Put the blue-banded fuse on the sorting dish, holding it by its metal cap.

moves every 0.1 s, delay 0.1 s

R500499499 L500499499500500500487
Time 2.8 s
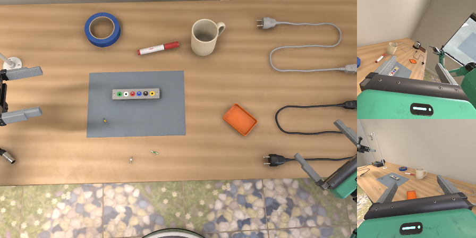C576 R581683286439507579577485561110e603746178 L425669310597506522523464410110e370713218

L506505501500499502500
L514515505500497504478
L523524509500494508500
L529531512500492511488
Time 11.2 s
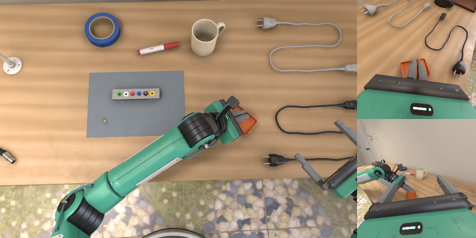C576 R581683286439507579577485561110e604746178 L550730312569562537547500412004e437719242

L498503499503500495500
L499504499502500495500
L500504499502500496500
L499504499
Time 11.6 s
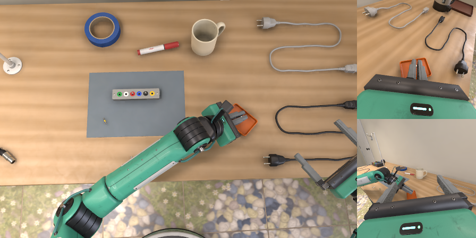C576 R581683286439507579577485561110e604746178 L550732312573556539547500412004e435723239

L499504498
L499503499
hold
hold
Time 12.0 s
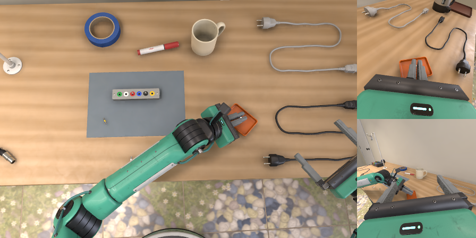C576 R581683286439507579577485561110e604746178 L550734312574554539547500412004e434725238

L500500499500500500515
hold
hold
L499498499
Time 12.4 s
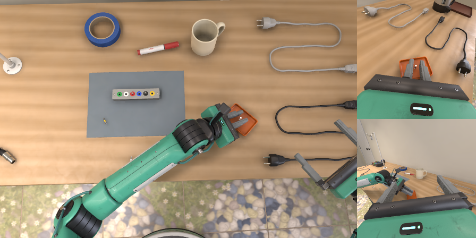C576 R581683286439507579577485561110e604746178 L550734312574554539547500412019e434725237

L499496499500500500510
L497487498
L495475497500500500515
L488463493501500499500
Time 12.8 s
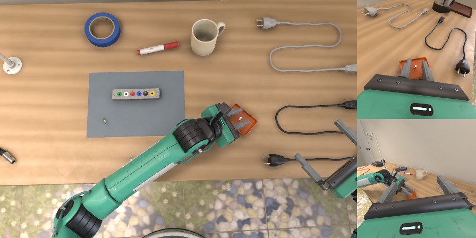C576 R581683286439507579577485561110e604746178 L550732312574554539547500412029e434724238

L481457489501500498515
L473458486501500498500
L470462484501500497500
L472470484501500497500
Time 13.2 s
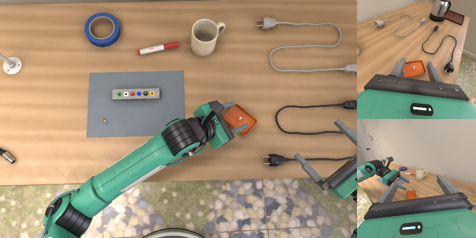C576 R581683286439507579577485561110e604746178 L542716308575552540547500412060e427722240

L478479487
L487489493
hold
hold
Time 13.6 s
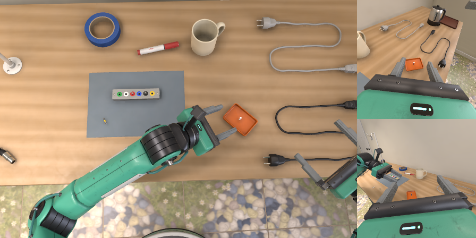C576 R581683286439507579577485561110e604746178 L533706303577550541547500412060e419721239

L500499499
hold
hold
hold
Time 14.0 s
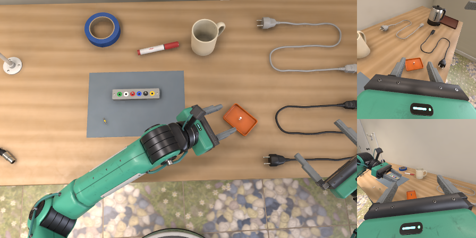C576 R581683286439507579577485561110e604746178 L533706303577550541547500412060e419721239

hold
hold
hold
hold
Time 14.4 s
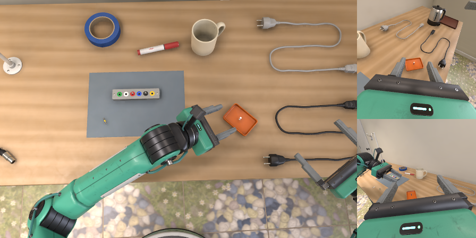C576 R581683286439507579577485561110e604746178 L533706303577550541547500412060e419721239

done
